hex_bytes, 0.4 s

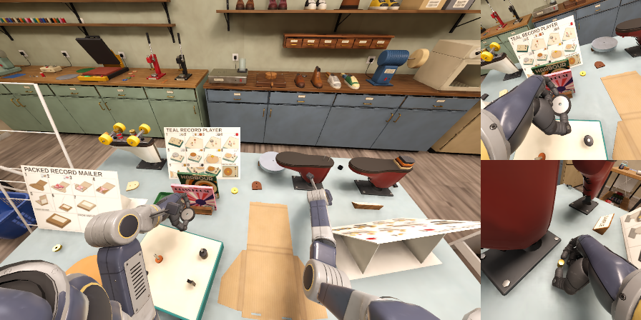R 399 735 489, -9 91 42, 97 -1 23, 10, tips 17 29 107, 18 65 108, 6 43 75, -10 40 66, -22 39 60. L -172 501 262, 37 93 5, 12 0 -99, 27, tips 16 -18 107, 16 -75 108, 6 -45 62, -10 -43 56, -22 -42 51. Base. Camera 737, 0 69 73, 100 0 0

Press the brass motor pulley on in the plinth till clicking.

8037F8800800800800F6B80283A8068017C07FF800800800800800800800800800800800800800800800E21800800800800800800800800800800800800800800800800800800
